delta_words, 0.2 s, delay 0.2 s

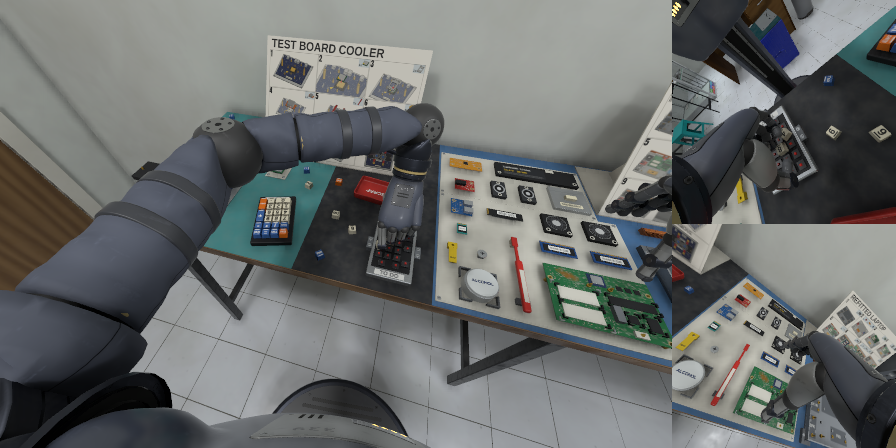R 420 298 212, 0 100 1, 32 -1 95, 96, tips 15 -12 123, 21 106 124, 4 106 125, -13 107 122, -28 104 102. L 108 447 333, 5 99 15, 29 -16 94, 23, tips 17 -20 107, 17 -73 108, 6 -43 74, -10 -40 66, -21 -39 59. Base. Camera 1335, 0 78 62, 100 0 0

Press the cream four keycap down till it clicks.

R right 0 L left 1 down 8 near 3 open 1t500501501i500500500m500500500r500500500l501500499
